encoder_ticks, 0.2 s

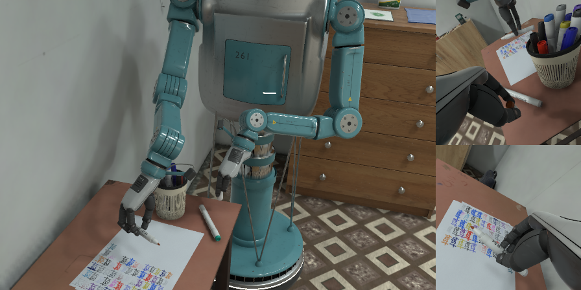R joints 48 -1 -25 54 -15 -69 55, 648 -173 96, 0 0 -100, 87 -50 0, 10, tips 15 33 124, 21 57 125, 4 58 125. L joints 24 11 -62 103 -9 -73 70, 398 -34 74, -1 -24 -97, -100 1 1, 4, tips 16 -33 124, 16 -58 126, 7 -45 63. Torso joints 284. Camera 1472 217 826, -85 -21 -48, -26 97 4
2599,2038,1768,2666,1882,1260,2675,10,15,33,124,21,57,125,4,58,125,2319,2178,1346,3225,1950,1215,2847,4,16,-33,124,16,-58,126,7,-45,63,284

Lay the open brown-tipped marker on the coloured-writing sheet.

2586,2032,1795,2716,1860,1237,2653,0,16,46,120,20,48,122,4,55,124,2282,2157,1392,3246,1919,1211,2796,0,17,-46,120,18,-44,121,7,-45,63,261
